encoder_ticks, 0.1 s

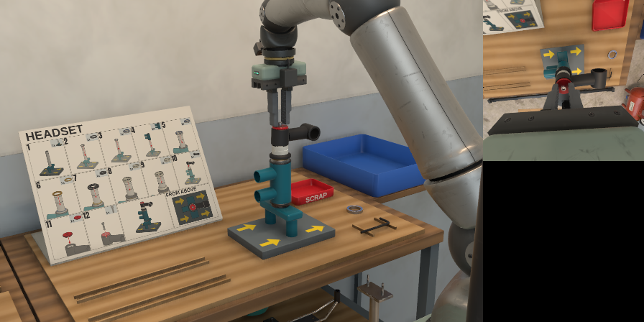R joints -25 29 -42 78 19 80 164, 589 -26 290, 0 0 -100, -2 -100 0, 19. Torso joints 474. Camera -395 664 581, 82 -49 -30, -52 -85 -3
1761,2380,1567,2941,2269,2956,3918,19,474

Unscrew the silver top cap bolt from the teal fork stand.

1762,2380,1568,2940,2269,2957,3919,0,474
